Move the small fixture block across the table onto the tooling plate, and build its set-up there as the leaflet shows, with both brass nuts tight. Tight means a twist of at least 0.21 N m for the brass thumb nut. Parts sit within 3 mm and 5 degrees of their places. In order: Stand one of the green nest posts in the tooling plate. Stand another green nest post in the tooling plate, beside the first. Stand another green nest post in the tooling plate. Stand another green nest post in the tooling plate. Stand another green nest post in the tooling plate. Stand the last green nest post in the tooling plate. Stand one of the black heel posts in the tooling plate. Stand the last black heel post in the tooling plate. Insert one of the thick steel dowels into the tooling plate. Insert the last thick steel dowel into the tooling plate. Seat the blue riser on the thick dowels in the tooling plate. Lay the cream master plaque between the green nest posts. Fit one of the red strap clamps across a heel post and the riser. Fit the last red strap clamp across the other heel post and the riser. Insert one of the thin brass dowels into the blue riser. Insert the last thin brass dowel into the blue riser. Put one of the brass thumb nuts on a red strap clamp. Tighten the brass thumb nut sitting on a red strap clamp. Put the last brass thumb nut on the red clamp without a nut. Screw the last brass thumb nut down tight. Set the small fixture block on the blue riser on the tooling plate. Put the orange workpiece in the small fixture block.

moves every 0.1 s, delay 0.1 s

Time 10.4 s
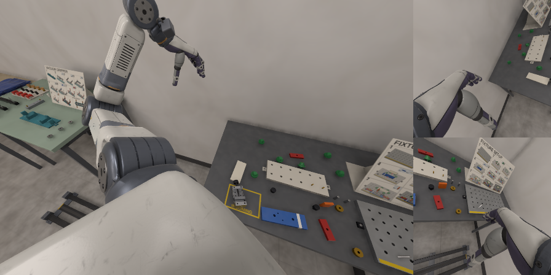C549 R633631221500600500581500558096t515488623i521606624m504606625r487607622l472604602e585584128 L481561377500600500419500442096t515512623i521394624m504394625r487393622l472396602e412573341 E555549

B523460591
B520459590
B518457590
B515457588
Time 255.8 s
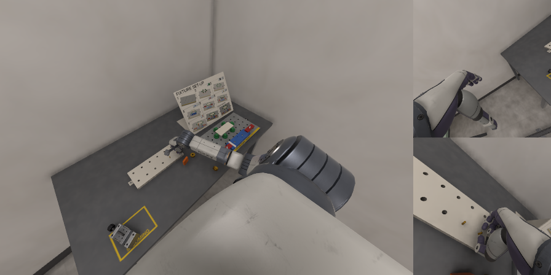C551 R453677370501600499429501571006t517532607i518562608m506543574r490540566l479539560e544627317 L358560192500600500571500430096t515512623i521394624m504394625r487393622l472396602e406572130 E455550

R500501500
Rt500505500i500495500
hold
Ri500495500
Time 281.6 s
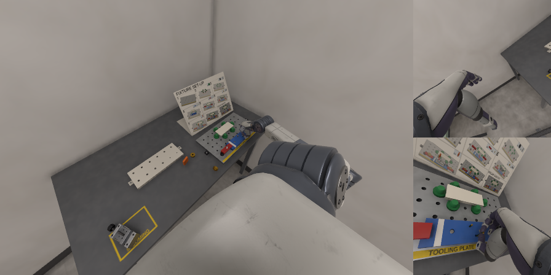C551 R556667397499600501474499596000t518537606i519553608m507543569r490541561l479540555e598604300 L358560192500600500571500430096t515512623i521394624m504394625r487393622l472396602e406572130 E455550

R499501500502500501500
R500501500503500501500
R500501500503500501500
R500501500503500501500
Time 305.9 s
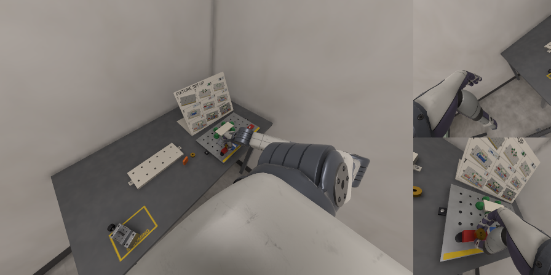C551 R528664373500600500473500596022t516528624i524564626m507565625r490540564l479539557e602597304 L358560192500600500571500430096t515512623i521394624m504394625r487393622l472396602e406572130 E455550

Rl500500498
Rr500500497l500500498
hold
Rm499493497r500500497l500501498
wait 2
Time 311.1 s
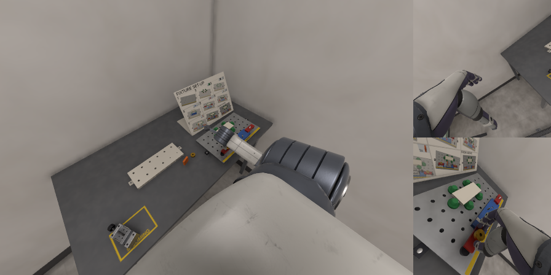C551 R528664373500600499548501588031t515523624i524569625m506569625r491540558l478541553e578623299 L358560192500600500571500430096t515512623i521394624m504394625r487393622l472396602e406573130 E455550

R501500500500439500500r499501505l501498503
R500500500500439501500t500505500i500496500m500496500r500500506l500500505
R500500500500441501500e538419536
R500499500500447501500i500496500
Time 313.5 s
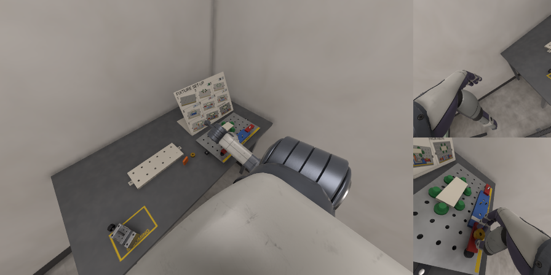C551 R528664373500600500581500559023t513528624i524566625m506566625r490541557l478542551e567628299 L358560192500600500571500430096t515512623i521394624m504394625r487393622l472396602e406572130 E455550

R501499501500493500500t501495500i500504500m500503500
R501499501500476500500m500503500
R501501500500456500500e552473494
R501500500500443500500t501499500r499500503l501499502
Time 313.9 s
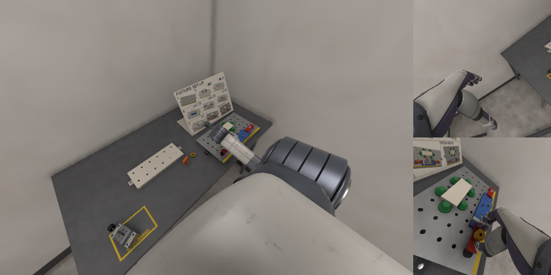C551 R528663373500600500574500568031t514524624i524570625m506569625r491540557l478541551e570627299 L358560192500600500571500430096t515512623i521394624m504394625r487393622l472396602e406572130 E455550

R502500500500440500500m500501500r499499504l501499505
R501500500500440500500r499500506e561440508
R500500500500439500500t501504500i500496500m500496500r500500506l500499506
R499499500500440501500
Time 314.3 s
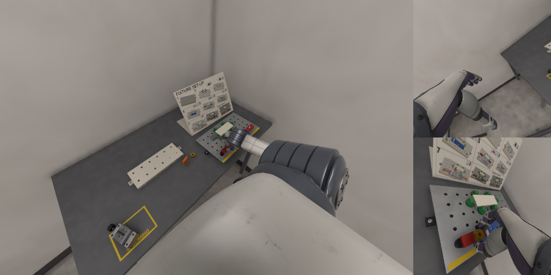C551 R528664373501600500495501600032t515523624i524570625m506570625r490540563l479539556e593609299 L358560192500600500571500430096t515512623i521394624m504394625r487393622l472396602e406573130 E455550

R500499500499442501500t500504500i499496500m500496500
R500499501500459501500t500499500i499496500m500496500e513431543
Ri500501500m500496500
Rm500496500
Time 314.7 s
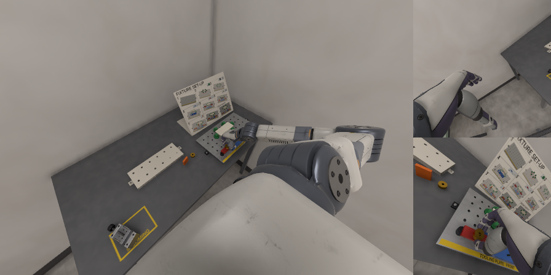C551 R528664373501600500436501577025t515525624i524566625m506564625r490540566l479539559e606580314 L358560192500600500571500430096t515512623i521394624m504394625r487393622l472396602e406573130 E455550

Rt500499500m500498500
Rt500504500i500497500
R500500499t501509498i499494499m500497498r500500497l501501498
Rt501510498i499494499m500496498l501501497
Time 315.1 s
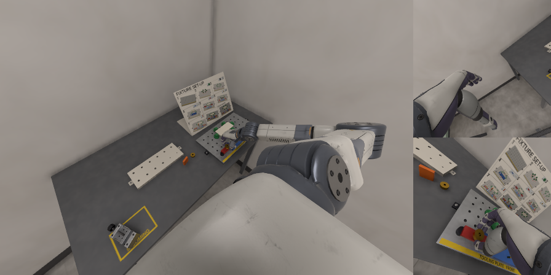C551 R528664373501600500435501576024t515526624i524566625m506563626r490540566l479539559e606578315 L358560192500600500571500430096t515512623i521394624m504394625r487393622l472396602e406573130 E455550

R500500499500507500500t500508498i499496499r500500497
R500501499500526500500r500500497l501500497
R500501499500545500500t501508498i499495499m500495498r500500497e483573456
R499501500500557500500t502508498r500500497l500500498
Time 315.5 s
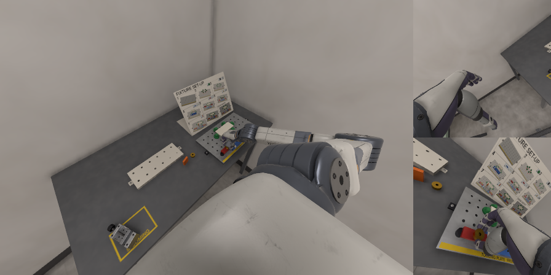C551 R528664373501600499452501588022t514527624i524565625m506563625r490540562l479539556e606584310 L358560192500600500571500430096t515512623i521394624m504394625r487393622l472396602e406573130 E455550

R499501500500561500500t503510498i499494499m500494498r500500497l500500498
R499500500500562500500t503511498i499493498l500500498e441568484
R498500500500562499500t503512497m499494498r500501498l500501498
R498500501500563499500
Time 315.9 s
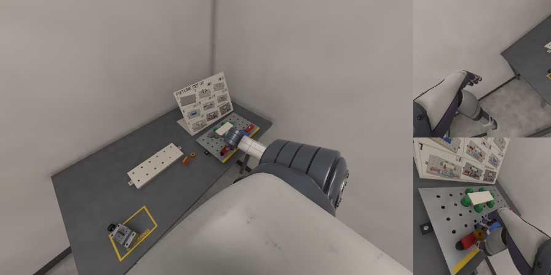C551 R528664373499600499531501595021t514527624i523564625m507563625r490540559l479540553e590614297 L358560192500600500571500430096t515512623i521394624m504394625r487393622l472396602e406572130 E455550

R498500501500557499500t502509498i500496499m500496499e433535509
R498500500500536499500t501503500i500499500m501499500r500499500l500499500
R498499501500514499500t501499500i500502500m501501500r500499501l500499501
R499499501500499499500t502496500i500503500m500503499
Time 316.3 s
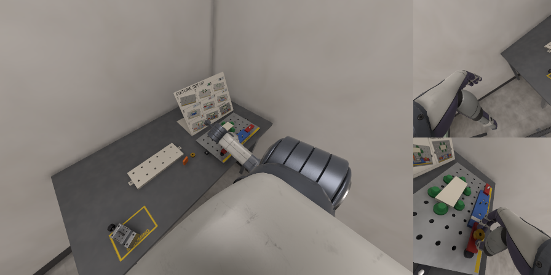C551 R528664373499600500581501559022t512527624i524565625m507564626r491540558l479540552e566628299 L358560192500600500571500430096t515512623i521394624m504394625r487393622l472396602e406572130 E455550

R500499501500491500500t502495500i500504500m500503499
R500499501500472500500
R501500501500454500500t500499500e556472494
R502500500500443500500t500501500
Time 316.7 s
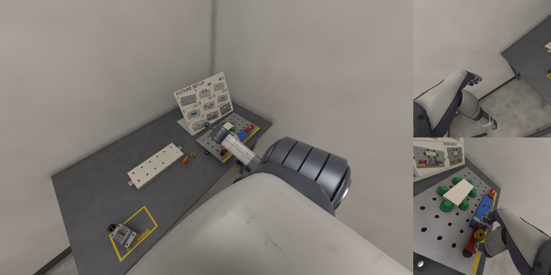C551 R528664373500600499571501570030t514523624i524569625m506568625r491540559l478539553e570627298 L358560192500600500571500430096t515512623i521394624m504394625r487393622l472396602e406573130 E455550

R502500500500440500500t500501500m500502500r500500501l500500501e568447502
R501500500500440501500i500501500m500503500r500500502l500500503
R500500500500439501500t501504501i500495500m500496501r499501507l500500506
R499499500500441501500m500496501e541421534
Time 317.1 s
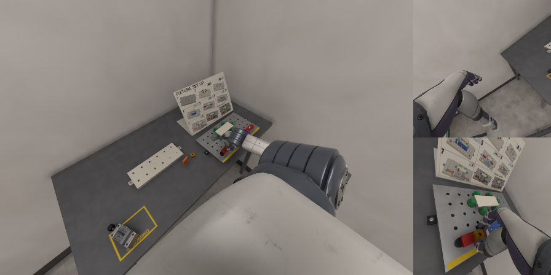C551 R528664373501600499492501600031t514524624i524570625m507570625r491539560l478539555e594608300 L358560192500600500571500430096t515512623i521394624m504394625r487393622l472396602e406572130 E455550

R500499500500445501500t501504500i500495500m500495500
R500499501500463501500t500500499i500495500m500494500
Rt500503499i500498499m500498499
Rt500509498i499496498m500497498r500500499l501500499
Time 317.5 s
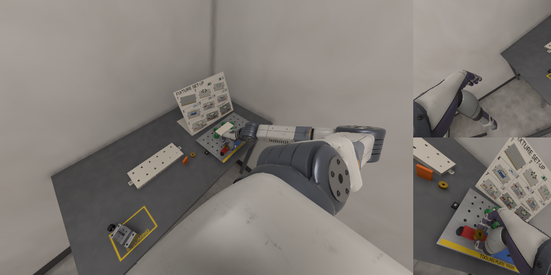C551 R528664373501600500436501577024t515525624i524565626m507563626r490540566l478539559e606580314 L358560192500600500571500430096t515512623i521394624m504394625r487393622l472396602e406572130 E455550

Rt501513497i499496498r500500497l501500497
Ri499495499m500497499
Rt501510498r500500497
Ri499494499r500500497l501501498
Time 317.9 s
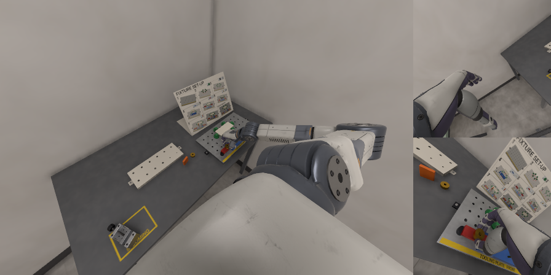C551 R528664373501600499435501576022t515528624i524566625m507564625r490540563l479540557e606578315 L358560192500600500571500430096t515512623i521394624m504394625r487393622l472396602e406572130 E455550

R499500500500509500500l501501498
R500500500500529500500r500500497l500500498e493549467
R500501500500547500500t501511498r500501497l500500498
R499501500501557500500t502512497i499494498m499496498l500500498
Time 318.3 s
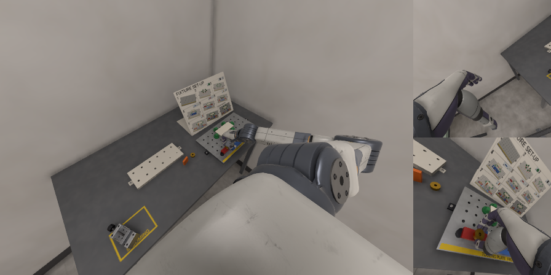C551 R528664373500600499455501589022t514527624i524565625m507564625r490540560l479540554e605586309 L358560192500600500571500430096t515512623i521394624m504394625r487393622l472396602e406573130 E455550

R499501500501561500500t502514497i499493498m499495498r500501498l500501498e450576473
R499501501500563499500t503514496r500501498l500501498
R499500502500562499500
R499500501500563499500i499493498r500501499l500501499
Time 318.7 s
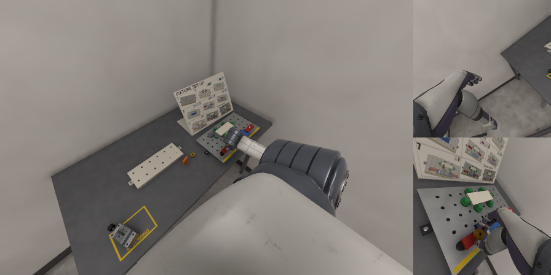C551 R528664373499600499533501595021t514528624i524564625m506563625r490542557l478541552e589615297 L358560192500600500571500430096t515512623i521394624m504394625r487393622l472396602e406572130 E455550

R499500501500556499500t502510498i499496499m500497499e434533509
R498500501500534499500t501502500i500499500m500499500l500500501
R499499501500512499500t501498500i500502500m500501500r500499501l500499501
R500499501500499499500t502496500i500504500m500503500
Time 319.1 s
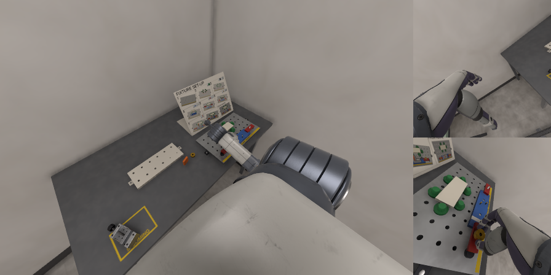C551 R528664373500600500581500559023t512527624i524565626m506565625r490542556l478542552e566629299 L358560192500600500571500430096t515512623i521394624m504394625r487393622l472396602e406573130 E455550

R500499501500489500500t502495500i500505500m500504500
R500500501500470500500
R501500500500452500500t500498500e558471494
R502500499500442500500m500502500r500500502l501500502
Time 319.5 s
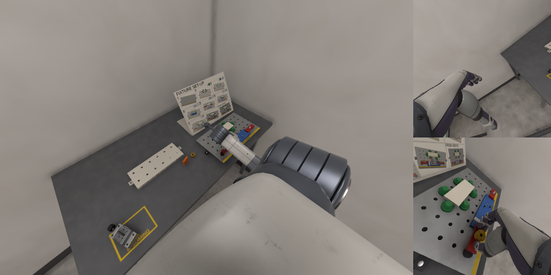C551 R528664373500600500563500577032t514522624i524570626m506569626r490541557l478541552e570627298 L358560192500600500571500430096t515512623i521394624m504394625r487393622l472396602e406573130 E455550

R502500499500440500500t501501500r500499504l500500503
R501500500500439500500l500500503e561437511
R500500500500441501500t501505500i500494500m500495500r500499507l501498506
R500500500499442501500
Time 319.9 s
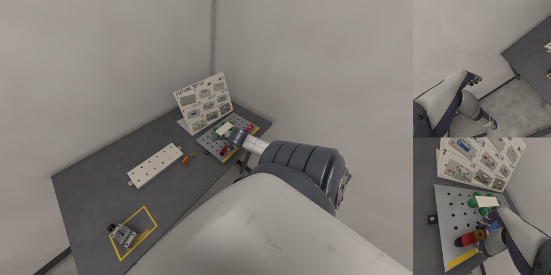C551 R528664373501600500489500599032t515523624i524570626m506570626r490540561l478541555e594608299 L358560192500600500571500430096t515512623i521394624m504394625r487393622l472396602e406572130 E455550

R500499500499447501500t500505500i500494500m500494500
R500498501500465501500t500499500i500499500m500494500
Rt500501500i500498500m501499500
R500500501500497501500t500506499i499495499m500499499r500501499l500500499
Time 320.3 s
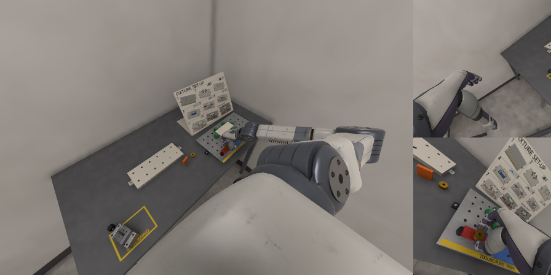C551 R528664373501600499436501576024t515525625i524565626m506563626r490540566l479539560e606580313 L358560192500600500571500430096t515512623i521394624m504394625r487393622l472396602e406572130 E455550

R500500500t501512497i499494498m500497498r500500497l500500497
Rt501510497i499496498l501500497
Rt501507498i500497499m500498499r500500497
Rt501508499i500495499m500497499r500500497l501501497
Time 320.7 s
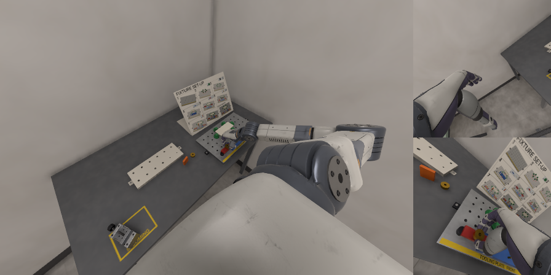C551 R528664373501600499435501576022t515527624i523564625m506563625r490540564l479539557e606579315 L358560192500600500571500430096t515512623i521394624m504394625r487393622l472396602e406572130 E455550

Rt501510498r500500497
R500500500500503500500r500500497l500500498e500504497
R500500500500521500500r500500497l500500498e497535475
R500501500500541500500l500500498
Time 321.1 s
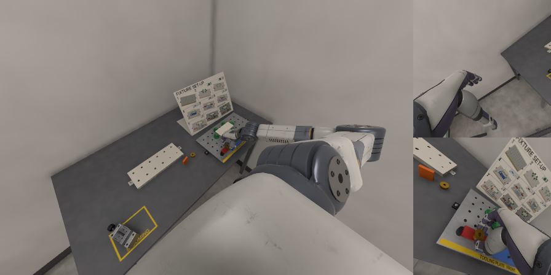C551 R528664373501600499437501578022t515527624i524564626m506563625r490540560l479539554e606579314 L358560192500600500571500430096t515512623i521394624m504394625r487393622l472396602e406572130 E455550

R499501500500555500500
R499501500501560499500t502512497i498494498m500496498r500501498l500501499e454579467
R499501501501562499500t503513497i498493498m500495498l500501499
R498501501500562499500t503514497
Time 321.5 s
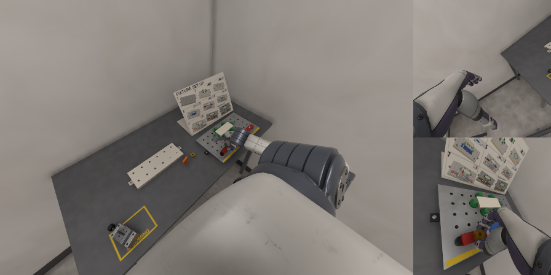C550 R528664374500600500504500600021t514527624i524564625m506563625r491540558l479540552e596607299 L358560192500600500571500430096t515512623i521394624m504394625r487393622l472396602e406573130 E455550

R498500501500563500500r499501499l500501499e429550502
R498500501500561500500t503512497i499495498m500496498
R498500501500542499500t502505499i500498499m500498499r500501500
Rt501499500i500501500m500501500r501499501l500499501
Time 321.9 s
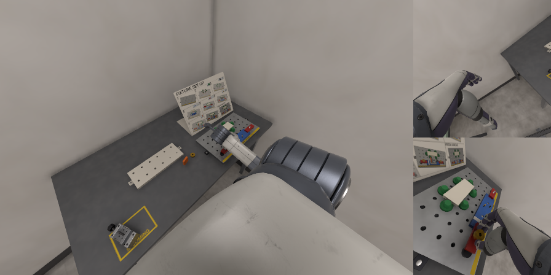C551 R528664373499600500576501565021t513527624i523564625m506563625r490541556l478541551e570627297 L358560192500600500571500430096t515512623i521394624m504394625r487393622l472396602e406573130 E455550

R499499502500502499500t501496500i500502500m500502500
R499499501500495500500t502494500i500504500m500503500
R500499501500478500500
R501500500500458500500t500499500m500502499e551476495
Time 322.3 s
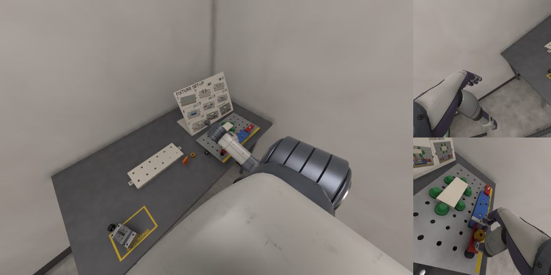C551 R528664373500600500580500561028t513523624i524566625m506567625r491540557l478540552e565629298 L358560192500600500571500429096t515512623i521394624m504394625r487393622l472396602e406573130 E455550

R502500500500444499500i500501500
R502500499500440500500t500501500i500502500m500502500
R501500500500439500500t501501500r499499502l500500503e564442507
R500500500500440501500t501504500i500497500m500498501r499500509l501499508
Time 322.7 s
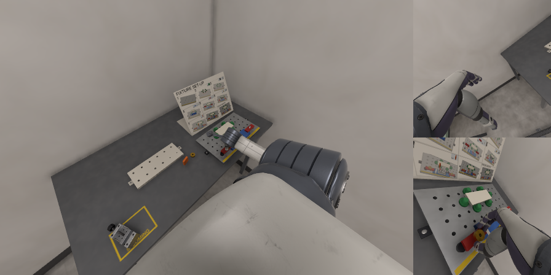C551 R528664373501600499517500599032t514522624i524570625m506569625r491540558l478540552e586617297 L358560192500600500571500430096t515512623i521394624m504394625r487393622l472396602e406572130 E455550

R499500501500442501500t501505500i500495500m500496500l501499507
R500500501499443501500m500496500e533414546
R501499501500458501500t500499500i500495500m500495500
R500498502500478501500t500499500i500495500m500496500
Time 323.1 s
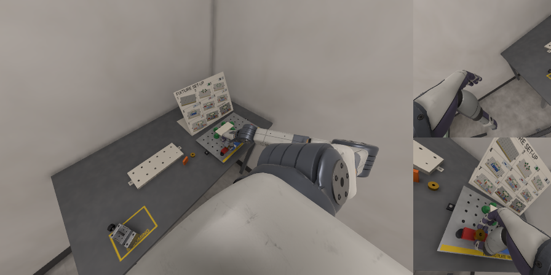C551 R528664373501600499450501587025t515525624i524566625m506566625r490540566l479539560e605589308 L358560192500600500571500430096t515512623i521394624m504394625r487393622l472396602e406572130 E455550

R500499501i499500500m500495500
Rt500505499i499499499m500499499
Rt501511498i499497499m500498499r500500498l500500498
Rt501512498i500495499r500500497
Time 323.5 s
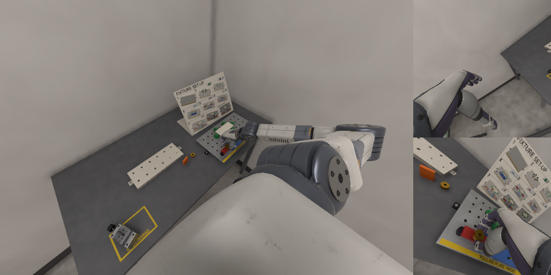C551 R528664373501600500435501576024t515524624i523564625m506562625r490540566l479539560e606579314 L358560192500600500571500430096t515512623i521394624m504394625r487393622l472396602e406572130 E455550

Rt501510498m500497498r500500497l501500497
R500500500500505500500i499493498m500495498r500500497
R500501500500522500500r500500497l501500497
R499501500500541500500t501510498r500500497e485568457
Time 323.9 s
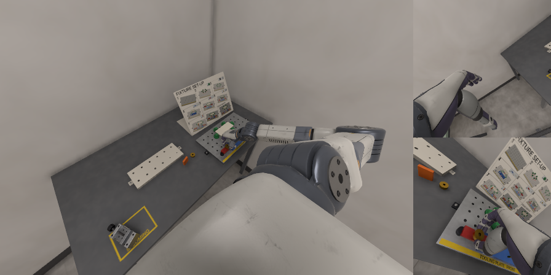C551 R528664373501600499438501579022t515526624i524564625m506563625r490540562l479539557e606580314 L358560192500600500571500430096t515512623i521394624m504394625r487393622l472396602e406572130 E455550

R499501500500554500500t501511498r500500497l500500498
R499501500501559500500t502512497r500501497l500500498
R499501500501561500500t502514497i499493498m500495498l500500498e442568481
R498501501500563499500t503515496i499492498m500494498r500501498l500501498
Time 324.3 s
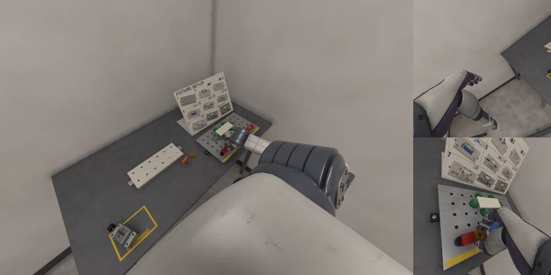C551 R528664374500600500504500600022t514526624i523563625m506562625r490540559l479539554e596607299 L358560192500600500571500430096t515512623i521394624m504394625r487393622l472396602e406572130 E455550

R498501501500562499500r500501498
R498501501500561499500t503512497i499494498m499495498e427539509
R498500501500543499500t502505499i500498499m500498499r499500500
Rt501499500i500501500m500501500r500499501l500499501
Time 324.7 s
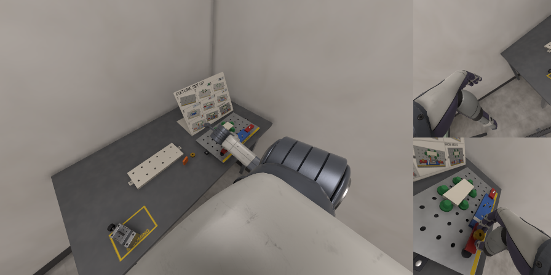C551 R528664373499600500576500565022t513526624i523563625m506563625r490541557l479540552e570627297 L358560192500600500571500430096t515512623i521394624m504394625r487393622l472396602e406572130 E455550

R498499501500502500500t501497500i500503500m501502500
R499499501500495500500t502495500i500504500m500504500
R500499501500478500500t501496500i500504500
R500500501500458500500t500499500e550476494
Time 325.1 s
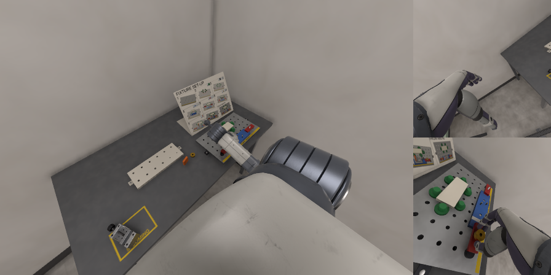C551 R527664373500600500578500562030t514522624i524567625m507567625r490540558l478539553e564629298 L358560192500600500571500430096t515512623i521394624m504394625r487393622l472396602e406572130 E455550

R501501500500444500500
R502500500500440500500i500501500m500501500r500500501
R502500500500439500500t501501500i500502500m500502500r500500502l500500502e566442507
R501499500500439501500t501504500i500496500m500497500r500500508l501500507
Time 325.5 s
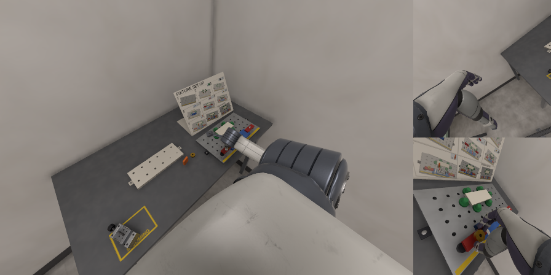C551 R528664374501600499518500598032t514522624i524569625m506569625r490540558l478539553e585618297 L358560192500600500571500430096t515512623i521394624m504394625r487393622l472396602e406573130 E455550

R500500500500440501500t501505500m500495500
R500499500500444501500i500495500
R500499501500457501500t501499500i500495500m500495500l500500501
R500499502500477501500i500497500m499500500
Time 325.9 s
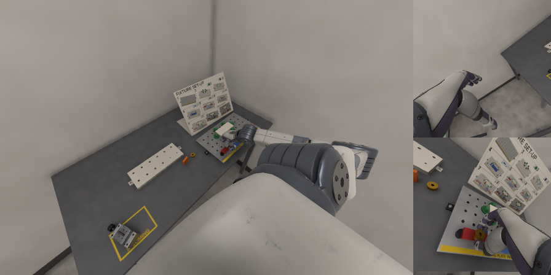C551 R528664373501600500451501587025t515525624i524565625m506565625r491540566l479539560e604590307 L358560192500600500571500430096t515512623i521394624m504394625r487393622l472396602e406573130 E455550

Rt500506499m500498499r500500499l500500499
Rt500512498i499497499m500497499r500500497l500500497
R500499499t500509499i499499499m500498499
Ri499497499m500498500r500500497l501500497
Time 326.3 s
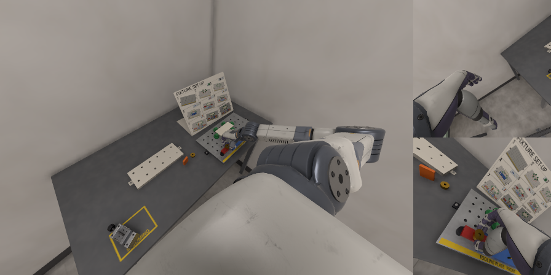C551 R528664374501600500435501576023t515526624i524564626m506563625r491540564l479539558e606580314 L358560192500600500571500430096t515512623i521394624m504394625r487393622l472396602e406573130 E455550

Rt501508498i500496499m500497499r500500497l501501498
Rt501510498i500495499m500496499l501501498
Rm500496498r499500497l500500498
R500500500500513500500l500500498e498521486
